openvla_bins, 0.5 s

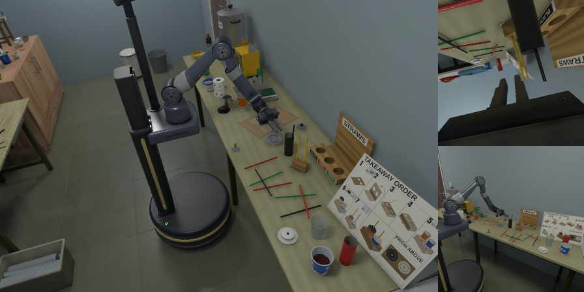R 305 -85 1596, 49 75 -44, 87 -37 32, 17. Base. Camera 1938, -11 -77 -63

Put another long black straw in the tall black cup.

72 208 125 185 128 157 57 128 128 128
